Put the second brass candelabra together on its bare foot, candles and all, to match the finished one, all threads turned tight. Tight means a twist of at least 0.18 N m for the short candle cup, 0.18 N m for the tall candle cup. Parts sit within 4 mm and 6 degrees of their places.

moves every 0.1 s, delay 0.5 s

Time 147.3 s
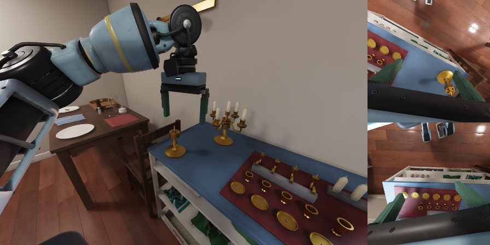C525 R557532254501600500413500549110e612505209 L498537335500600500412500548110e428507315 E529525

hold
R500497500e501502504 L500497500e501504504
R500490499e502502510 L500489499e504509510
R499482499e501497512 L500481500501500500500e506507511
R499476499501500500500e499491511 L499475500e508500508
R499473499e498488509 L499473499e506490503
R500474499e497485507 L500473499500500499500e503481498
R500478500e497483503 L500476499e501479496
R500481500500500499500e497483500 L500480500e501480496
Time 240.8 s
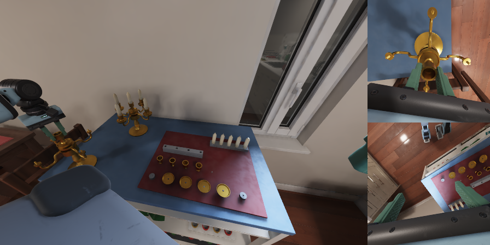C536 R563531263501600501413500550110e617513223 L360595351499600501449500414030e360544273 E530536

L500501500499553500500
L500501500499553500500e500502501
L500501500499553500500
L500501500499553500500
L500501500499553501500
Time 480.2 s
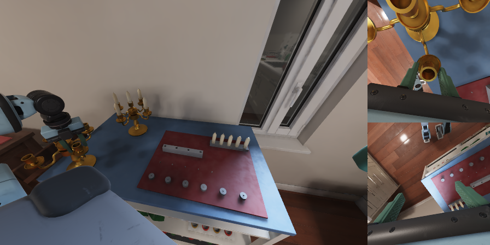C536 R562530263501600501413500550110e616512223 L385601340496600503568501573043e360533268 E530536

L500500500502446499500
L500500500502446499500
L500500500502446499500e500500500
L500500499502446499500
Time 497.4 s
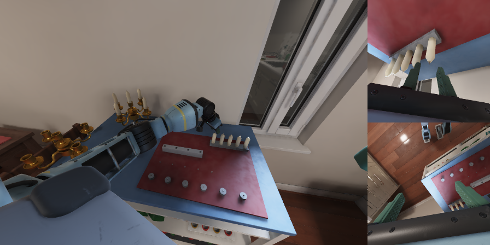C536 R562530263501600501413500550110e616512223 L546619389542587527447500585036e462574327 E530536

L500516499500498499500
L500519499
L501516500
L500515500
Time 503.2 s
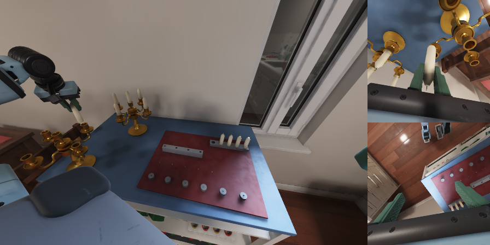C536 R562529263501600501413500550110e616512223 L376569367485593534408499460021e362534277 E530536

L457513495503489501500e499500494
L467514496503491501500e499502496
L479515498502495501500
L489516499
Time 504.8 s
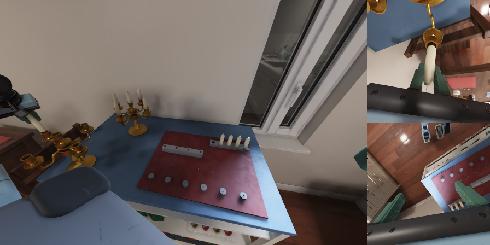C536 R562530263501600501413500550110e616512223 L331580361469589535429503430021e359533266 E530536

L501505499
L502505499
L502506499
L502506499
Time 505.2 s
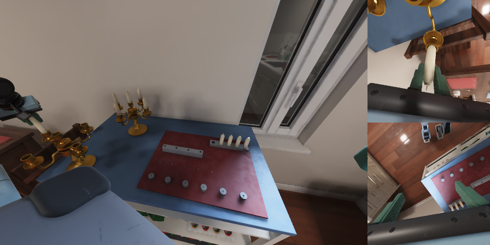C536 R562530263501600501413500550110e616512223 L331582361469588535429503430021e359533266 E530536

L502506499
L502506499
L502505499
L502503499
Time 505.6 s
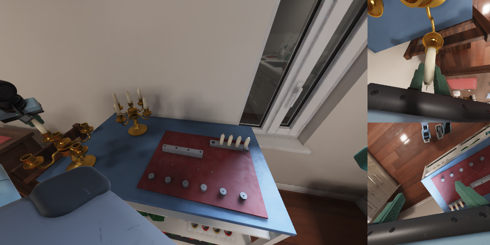C536 R562530263501600501413500550110e616512222 L332585361469588536429503430021e359533265 E530536

hold
hold
L500500500500500500500
hold
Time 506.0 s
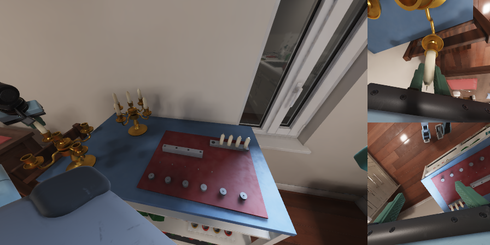C536 R562530263501600501413500550110e616512222 L332587361468588536429503430021e359534265 E530536

hold
hold
L500500500500500500513
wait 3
L501496500
L502486500499500499500
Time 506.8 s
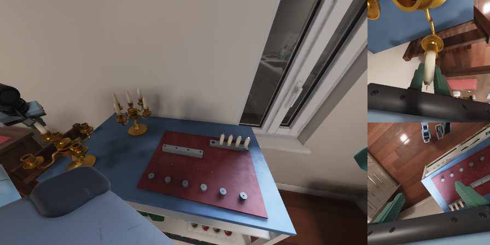C536 R562530263501600501413500550110e616512223 L332587361468588536429503430021e359534265 E530536

L502475499
L501465500
L499463500
L500470500
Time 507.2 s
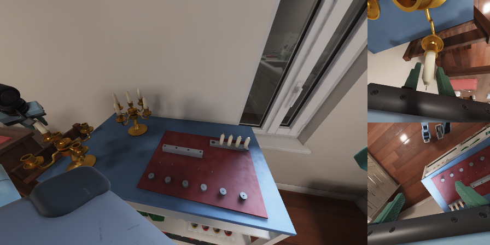C536 R562530263501600501413500550110e616512223 L332588361468588536429503430034e359534265 E530536

L500480500
L500491501
L500498501
hold
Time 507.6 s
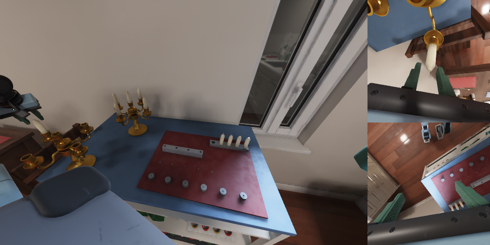C536 R562530263501600501413500550110e616512223 L332577361469588535429503430034e359532265 E530536

hold
B501499500
B503495502
B507488506
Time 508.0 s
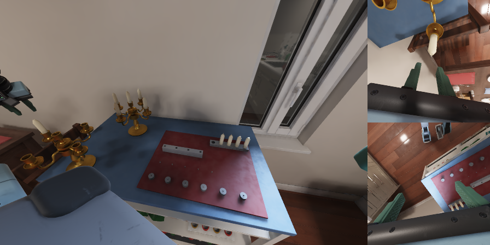C536 R562530263501600501413500550110e616512223 L332568361469588535429503430034e360531266 E530536

B511481509
B515475511
B517471513
B519469515
B520467515
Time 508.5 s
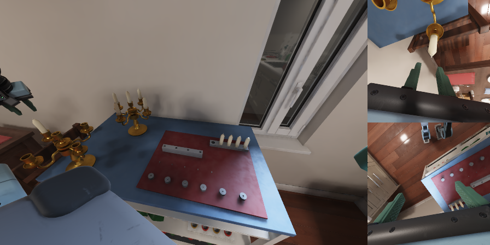C536 R562529263501600501413500550110e616512222 L332568361469588535429503430034e360531267 E530536

B520467515
B519469514
B517473513
B514478510
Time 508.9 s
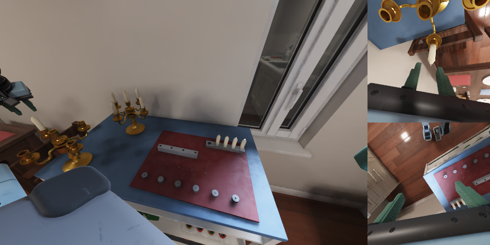C536 R562530263501600501413500550110e614512222 L332568361469588535429503430034e358531267 E530536

B510483508
B506489505
hold
hold
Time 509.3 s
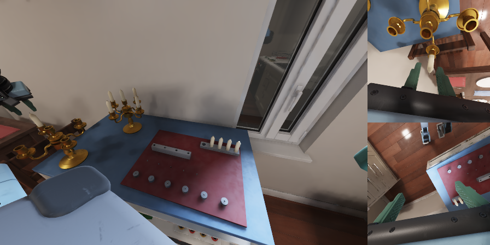C536 R562530263500600501413500550110e614512222 L332568361469588535429503430034e358531267 E530536

hold
hold
hold
L503499500
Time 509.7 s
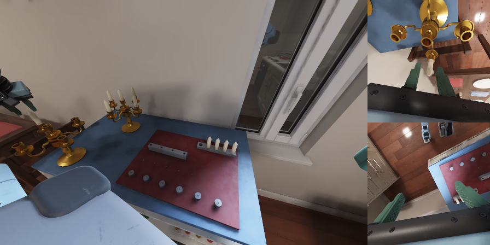C536 R562530263500600501413500550110e615512223 L332568361469588535429503430034e359531266 E530536

L511502501499502500500
L522505502498505500500
L537508503496508500500
L548511503495511500500
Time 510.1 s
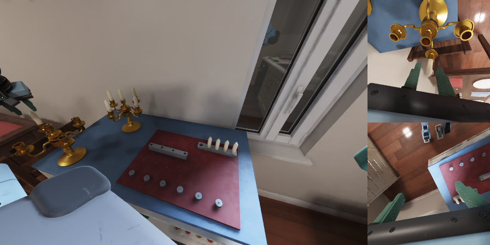C536 R562530263501600501413500550110e616512222 L332568361469588535429503430034e360531266 E530536

L553512504495513500500
L553512505495513500500
L553513505495513500500
L553513504496513499500
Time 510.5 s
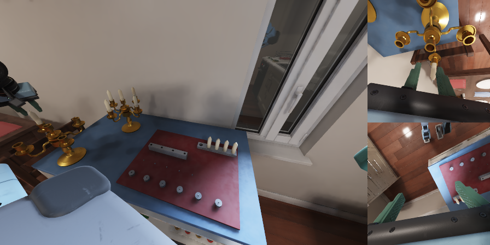C536 R562530263501600501413500550110e616512223 L339569362471589535425501434034e360530266 E530536

L553512504496513499500
L553512504496513499500e505513523
L554512505496514499500
L554512505497514500500
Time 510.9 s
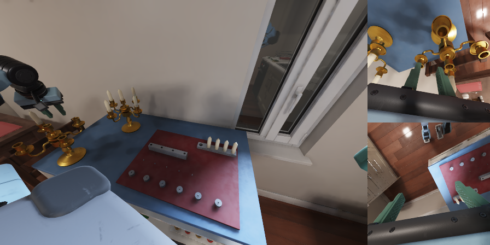C536 R562530263501600501413500550110e616512223 L362575364477592533414496449034e360531270 E530536

L553513505497513500500
L553512505497513499500
L553512504497513499500
L553512504498513499500
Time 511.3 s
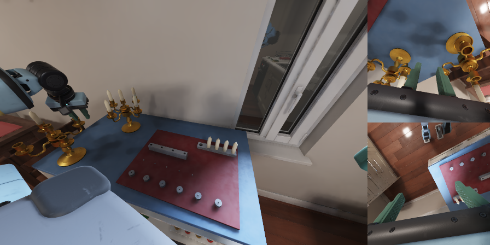C536 R562530263501600501413500550110e616512223 L386580366484594531406495468034e362534278 E530536

L554512505498514499500
L554512505498514499500
L554512505498513499500
L553512505499513499500e528519528
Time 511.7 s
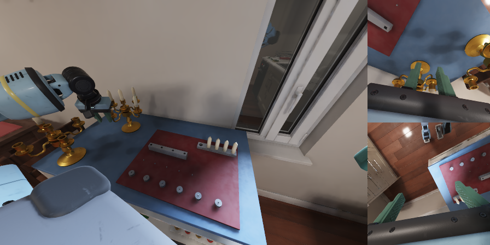C536 R562530263501600501413500550110e616512223 L410585368491595529401494488034e366541290 E530536

L553512505499514499500
L553511505499514499500
L554513504499513498500
L554512504500513498500
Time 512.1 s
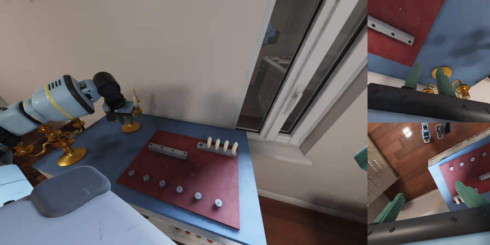C536 R562530263501600501413500550110e616512223 L433591370498596527400495509034e376551304 E530536

L553512505500514498500
L554512504500514498500
L554512504501513499500
L554512505501513499500
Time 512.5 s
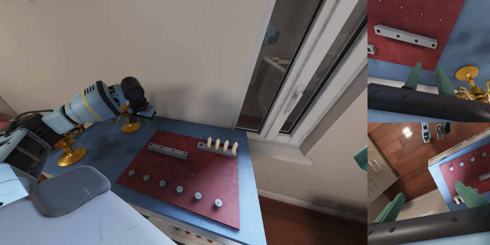C536 R562530263501600501413500550110e616512223 L457596372505597525404497529034e390560316 E530536

L554512505501514498500
L553511504501514498500e540504508
L553511504502513498500e540502507
L554511505502513497500
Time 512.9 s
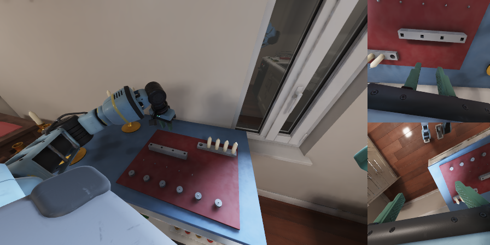C536 R562530263501600501413500550110e616512223 L481602374512597523412500548034e406567325 E530536

L554513504502513498500
L553511505502513498500
L548514504502513497500
L540517504503511497500
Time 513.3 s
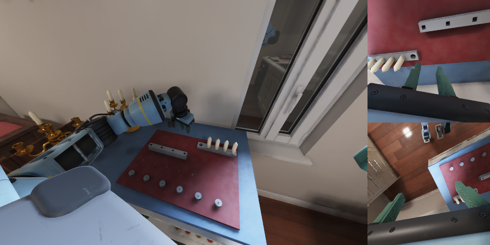C536 R562530263501600501413500550110e616512223 L504607377518596521424500565034e425571330 E530536

L526520503502506498500
L513519502501502499500
L504511501
L500503500500500500500
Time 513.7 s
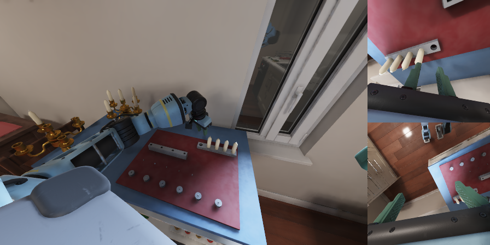C536 R562529263501600501413500550110e616512222 L528612378525595519439501579034e445571331 E530536

hold
hold
L500508500501500499500
L500516500501500498500
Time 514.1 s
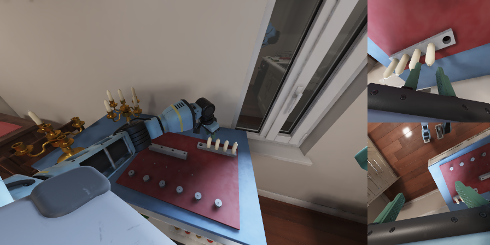C536 R562529263501600501413500550110e616512222 L537620379529594519446500584034e456574329 E530536

L500519500
L500516501
L501515500
L500513500
L500508500
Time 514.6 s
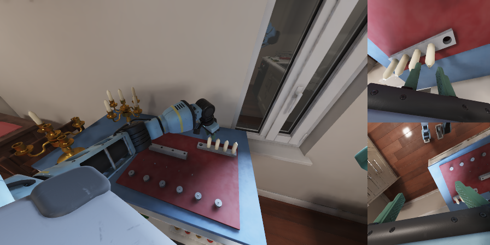C536 R562529263501600501413500550110e616512223 L537621379529594519446500584034e456575328 E530536

hold
hold
L500500500500500500467
hold
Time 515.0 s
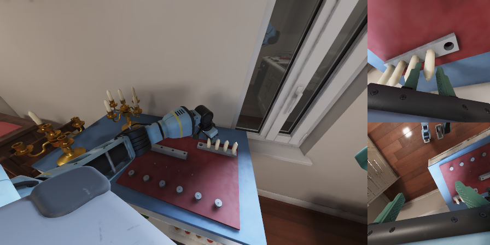C536 R562529263501600501413500550110e616512222 L538629379530593519446500584034e456578327 E530536

hold
hold
hold
hold
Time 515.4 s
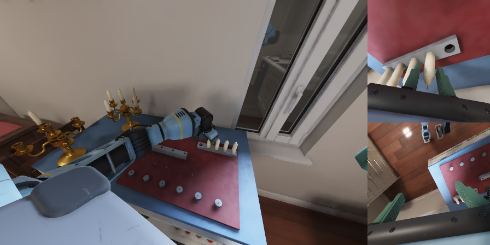C536 R562529263501600501413500550110e616512222 L538631379530593519446500584034e456579327 E530536

L499489500
L499476500e496487505
L500468500
L500466499
L499466499
L499465500
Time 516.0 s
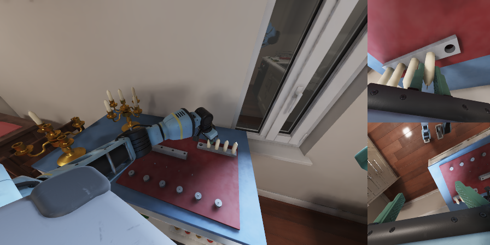C536 R562529263501600501413500550110e616512223 L538631379530593519446500584020e456579327 E530536

L495467501
L487470501500499501500
L474475502499495501500
L462482502497490501500
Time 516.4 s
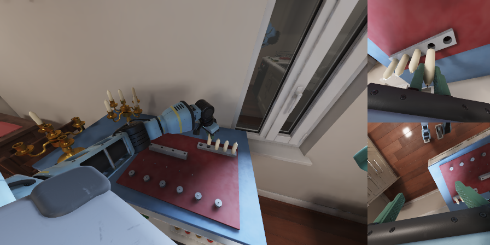C536 R562530263501600501413500550110e616512223 L538619379530593520446500584020e455574329 E530536

L453489503496487501500e464496504
L449492504497487502500e460496502
L447493504497488502500
L447493503497488502500
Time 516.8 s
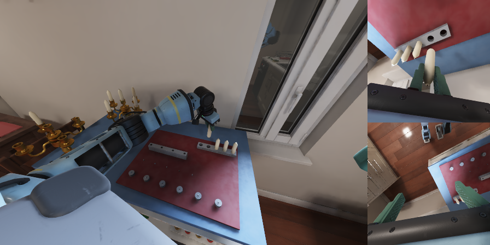C536 R562530263501600501413500550110e616512223 L535604380530593520445500584020e453568331 E530536

L447493503497487502500
L448493504498487502500
L448493504498488502500
L447493503498488502500
